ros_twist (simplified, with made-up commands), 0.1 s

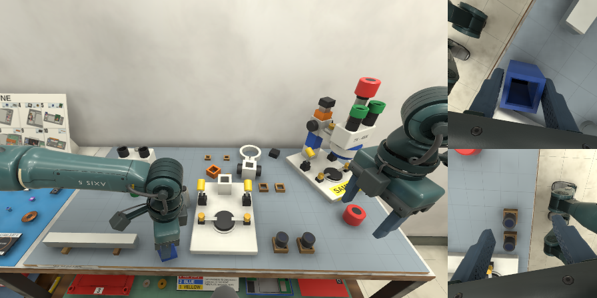R 343 -267 1000, 0 1 -100, -96 -26 0, 68. L 355 142 862, -6 17 -98, 95 31 -1, 44. Base. Head 0 38. Camera 116 0 1329, 79 0 -61, 0 -100 0

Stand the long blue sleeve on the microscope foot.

right_twist: {linear: {x: 0.000, y: 0.000, z: 0.000}, angular: {x: 0.00, y: 0.00, z: 0.00}}
right_gripper: {position: 0.068}
left_twist: {linear: {x: 0.000, y: 0.000, z: 0.000}, angular: {x: 0.00, y: 0.00, z: 0.00}}
left_gripper: {position: 0.029}
cmd_vel: {linear: {x: 0.000, y: 0.000}, angular: {z: 0.00}}
head: {pan: 0.00, tilt: 0.00}
